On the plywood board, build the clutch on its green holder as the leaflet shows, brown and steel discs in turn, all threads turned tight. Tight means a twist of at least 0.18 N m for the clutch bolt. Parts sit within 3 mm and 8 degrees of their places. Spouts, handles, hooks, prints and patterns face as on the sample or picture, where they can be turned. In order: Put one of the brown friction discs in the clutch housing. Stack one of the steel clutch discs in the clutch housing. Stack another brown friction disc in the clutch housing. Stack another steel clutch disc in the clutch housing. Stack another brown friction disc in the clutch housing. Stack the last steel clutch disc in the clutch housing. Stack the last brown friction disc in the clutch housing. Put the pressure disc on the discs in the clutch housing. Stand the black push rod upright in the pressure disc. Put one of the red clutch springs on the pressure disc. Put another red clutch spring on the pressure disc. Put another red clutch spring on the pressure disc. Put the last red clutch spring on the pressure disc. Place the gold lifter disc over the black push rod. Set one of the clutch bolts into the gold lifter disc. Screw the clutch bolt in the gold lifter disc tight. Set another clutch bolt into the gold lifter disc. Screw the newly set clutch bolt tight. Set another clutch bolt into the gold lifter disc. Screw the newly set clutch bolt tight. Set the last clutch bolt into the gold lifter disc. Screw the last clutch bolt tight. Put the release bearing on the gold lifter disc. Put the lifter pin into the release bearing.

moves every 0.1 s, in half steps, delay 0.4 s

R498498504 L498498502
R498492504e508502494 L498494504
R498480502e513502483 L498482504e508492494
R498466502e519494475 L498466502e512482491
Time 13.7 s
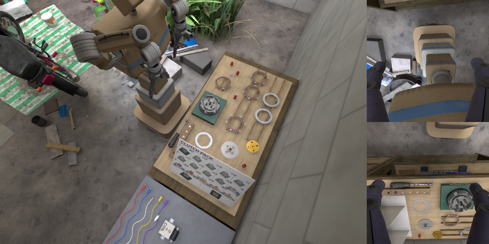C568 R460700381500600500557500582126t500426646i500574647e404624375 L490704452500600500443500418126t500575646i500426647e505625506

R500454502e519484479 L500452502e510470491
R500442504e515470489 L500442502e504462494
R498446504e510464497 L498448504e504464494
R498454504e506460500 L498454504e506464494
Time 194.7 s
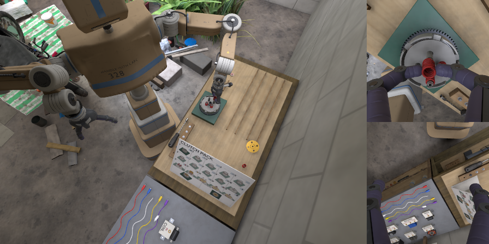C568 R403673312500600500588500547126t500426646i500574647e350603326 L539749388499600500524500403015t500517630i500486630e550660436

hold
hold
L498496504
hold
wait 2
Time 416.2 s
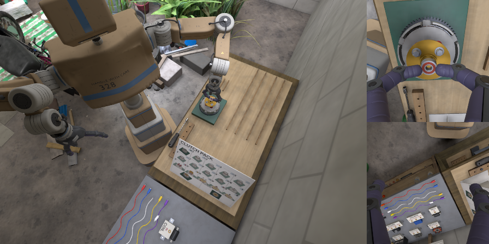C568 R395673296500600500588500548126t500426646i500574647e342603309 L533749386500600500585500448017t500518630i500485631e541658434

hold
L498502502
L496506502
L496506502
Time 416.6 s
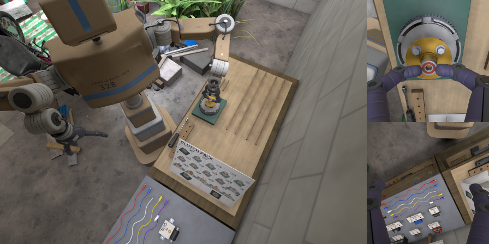C568 R395673296500600500588500548126t500426646i500574647e342603309 L532749386500600500586500448017t500518630i500485631e541658434

L498504502
L498504502
L498504502
L496504500
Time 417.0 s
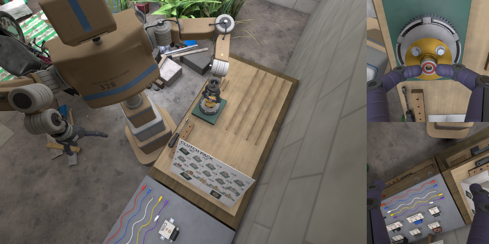C568 R395673296500600500588500548126t500426646i500574647e342603309 L533750386500600500586500448017t500518630i500485631e541658434

L496504500
hold
L498500502
hold
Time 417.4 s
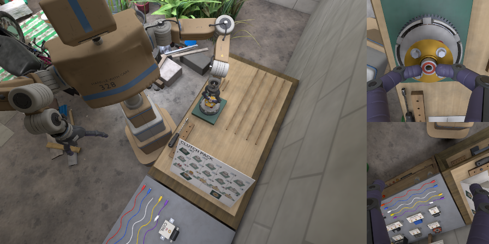C568 R395673296500600500588500548126t500426646i500574647e342603309 L533752386500600500586500448017t500518630i500485631e541659434

hold
Lt500497499i500504498
Lt500499500i500501500
Lt500502500i500498500
Lt500505500i500496500
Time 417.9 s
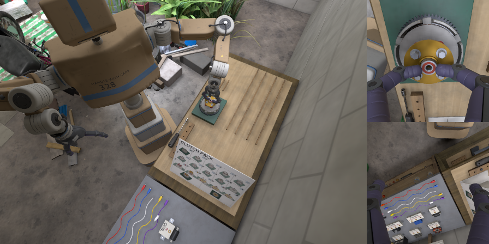C568 R395673296500600500588500548126t500426646i500574647e342603309 L533752386500600499586500448017t500518630i500484630e541659434

Lt500507501i500492500
Lt500504500
L496496500t500501500i500496500
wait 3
L498484500
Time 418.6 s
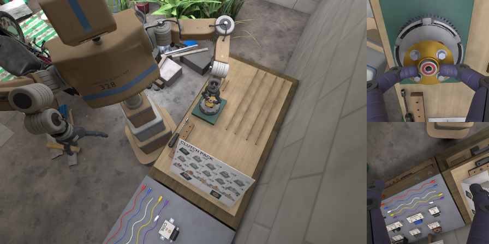C568 R395673296500600500588500548126t500426646i500574647e342603309 L533753386500600500586500448029t500524630i500478630e541659434

L494470498
L481460483500494498500
L468462464500484498500e504482458
L451480441498474498500e502482428
L440502425496466498500e499490406
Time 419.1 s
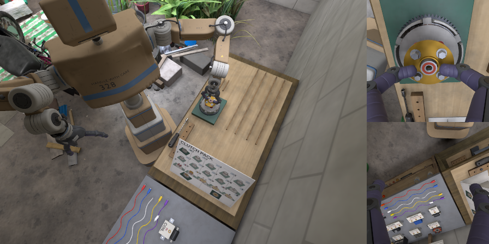C568 R395673296500600500588500548126t500426646i500574647e342603309 L533753386500600500586500448030t500524630i500477630e541659434

L440516425496464496500e491506402
L442520431496462496500
L442520435494462498500
L447520441492462498500
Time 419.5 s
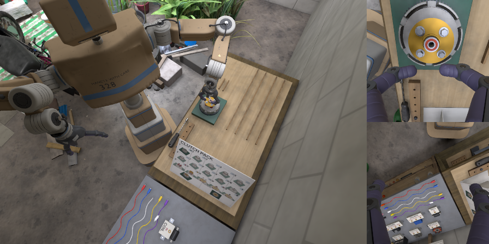C568 R395673296500600500588500548126t500426646i500574647e342603309 L527746379501600499590499457030t500524630i500477630e541656426

L451520443492462498500
L451520441494460498500
L453520443494462498500
L451520443492462498500
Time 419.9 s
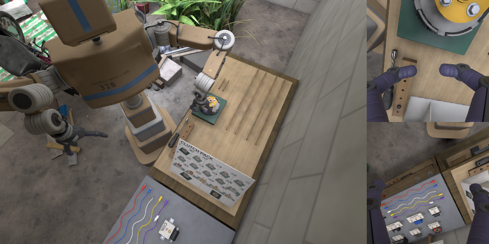C568 R395673296500600500588500548126t500426646i500574647e342603309 L515750364504600496598496483030t500524630i500477630e538658407

L453520445492462498500
L451520443492462498500
L449520441492462498500e449522441
L448520439490462501500e445518443
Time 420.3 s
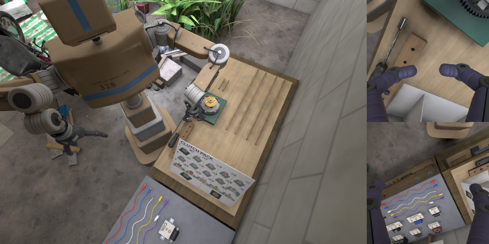C568 R395673296500600500588500548126t500426646i500574647e342603309 L506754353506600494600494508030t500524630i500477630e531663392

L446524435490462501500
L444524433490464501500
L444522435492468500500
L448522439492472500500
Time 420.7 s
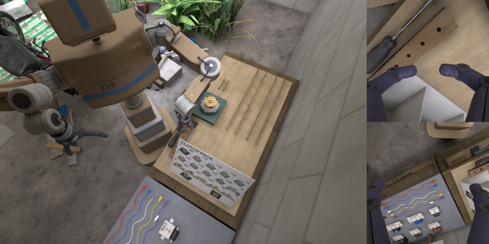C568 R395673296500600500588500548126t500426646i500574647e342603309 L495760339510599491592495538030t500524630i500477630e521668379

L459516452494480500500
L474510467494488500500
L487504487496494500500
hold
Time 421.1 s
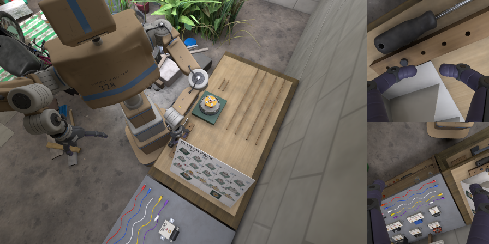C568 R395673296500600500588500548126t500426646i500574647e342603309 L484765325512599488579498561030t500524630i500477630e507673368

hold
hold
hold
hold
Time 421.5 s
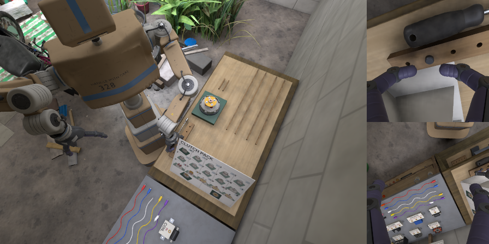C568 R395673296500600500588500548126t500426646i500574647e342603309 L478768317513598487572500569030t500524630i500477630e498676364

L502496504
L504496504
hold
L502498504
hold
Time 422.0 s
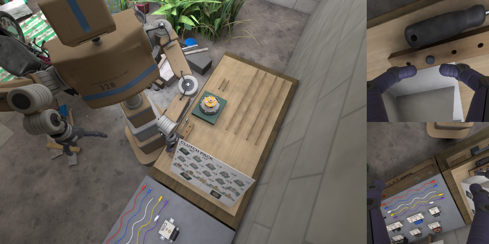C568 R395673296500600500588500548126t500426646i500574647e342603309 L477769317513598486572500569030t500524630i500477630e498676364

hold
L500508504t500497499i500502499
L500520502t500492497i500509496
L500522502t500496499i500504499
L500518502t500493498i500511496
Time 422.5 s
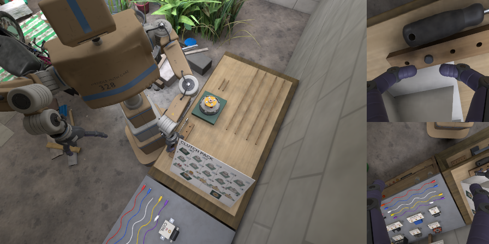C568 R395673296500600500588500548126t500426646i500574647e342603309 L478769317513598486572500569030t500524630i500477630e498676364

L500508504t500504502i500498502
Lt500503502
Li500494503
hold
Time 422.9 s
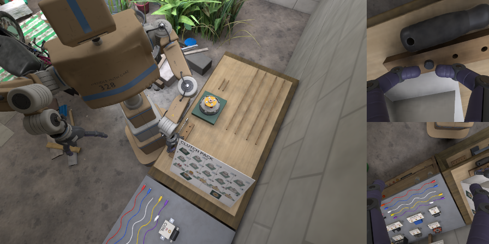C568 R395673296500600500588500548126t500426646i500574647e342603309 L478773317513598486572500569019t500518628i500483628e497678364

Lt500494500i500504501
Lt500493500
hold
Lt500497500i500505500
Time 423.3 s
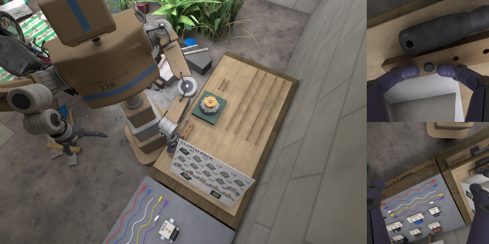C568 R395673296500600500588500548126t500426646i500574647e342603309 L478773317513598486572500569023t500521630i500481630e497679364

L500498502t500503500i500505500
Lt500503500i500505500
Li500505500
Li500505500
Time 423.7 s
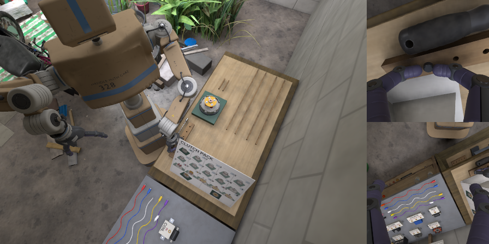C568 R395673296500600500588500548126t500426646i500574647e342603309 L478773317513598486572500569013t500514630i500485631e497679364

Lt500498499i500502499
Lt500495498i500504497
hold
Li500505497
Lt500495499i500506497
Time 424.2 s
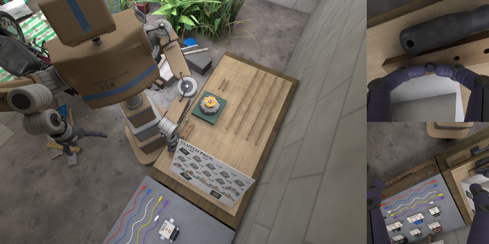C568 R395673296500600500588500548126t500426646i500574647e342603309 L478773317513598486572500569010t500517630i500490631e497679364

Lt500495498i500507496
Li500508496
L502496504
L502486504
L500470504
L503448514
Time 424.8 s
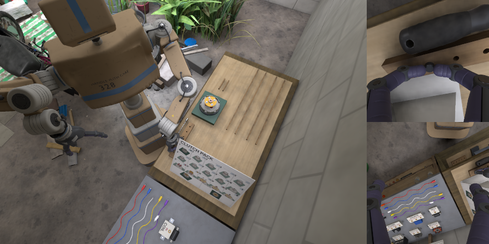C568 R395673296500600500588500548126t500426646i500574647e342603309 L478773317513598486572500569009t500515630i500490631e497679364

L506434530500498500500t500494497i500509495e532452502
L511438559500496500500e549438511
L517454589500494500500e553438519
L524466609502492500500e556438527
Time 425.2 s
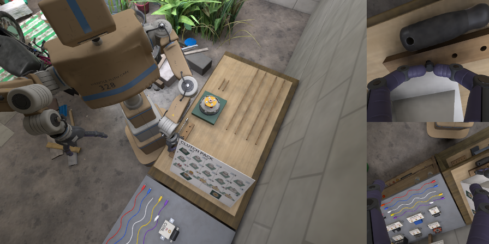C568 R395673296500600500588500548126t500426646i500574647e342603309 L478771317513598486572500569009t500515630i500490631e498678364

L530470612502490500500e550446531
L536472608502490500500e554462541
L544470604502490500500e557462547
L552470597502490500500e553458553
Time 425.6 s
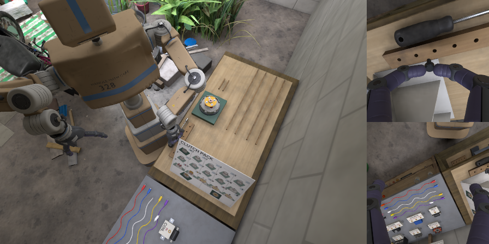C568 R395673296500600500588500548126t500426646i500574647e342603309 L480759327514598485571501571009t500515630i500490631e507667367

L559470593504488502500e558462567
L567470584502488502500e561470583
L575470580502488500500e562476601
L580470574502490500500e559480619
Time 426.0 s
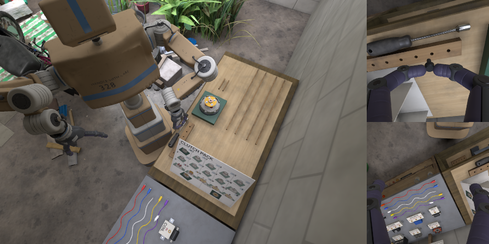C568 R395673296500600500588500548126t500426646i500574647e342603309 L488753349515598486566501575009t500515630i500490631e519657375

L582470570502490500500
L584472567500492500500
L586478563500492498500
L583490551502492498500
